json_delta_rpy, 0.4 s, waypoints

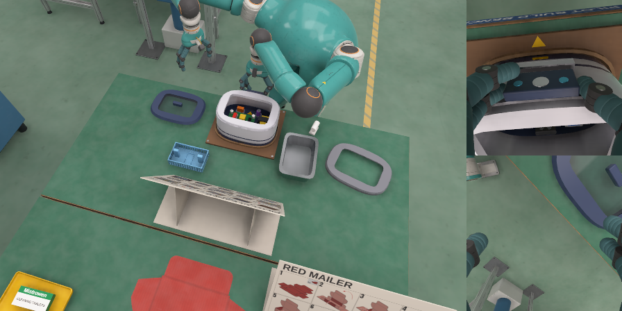R 425 -233 174, 0 0 -100, 98 -19 0, 109, tips 0 -63 145, 12 62 146, -12 62 147. L 329 13 112, 9 7 -99, -36 93 3, 58, tips 0 39 145, 12 -30 146, -12 -43 147. Base. Camera 1025 588 1100, -36 -37 -86, -71 70 0

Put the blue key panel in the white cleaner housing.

{"right": {"position": {"x": -0.3, "y": 0.0, "z": 0.1}, "thumb": {"thumb_x": 0.0, "thumb_y": -0.2, "thumb_z": -0.2}, "index": {"index_x": 0.0, "index_y": -0.2, "index_z": -0.1}, "middle": {"middle_x": 0.0, "middle_y": 0.4, "middle_z": -0.4}}, "left": {"position": {"x": -0.1, "y": -0.1, "z": -12.1}, "rotation": {"roll": 0.0, "pitch": -0.1, "yaw": 0.0}, "grip": 0.37, "thumb": {"thumb_x": 0.0, "thumb_y": -1.4, "thumb_z": -0.1}, "index": {"index_x": 0.0, "index_y": -6.2, "index_z": 0.8}, "middle": {"middle_x": 0.0, "middle_y": 5.6, "middle_z": -0.1}}, "base": {"forward": 0.1, "left": -0.3, "turn_left": 0.0}}
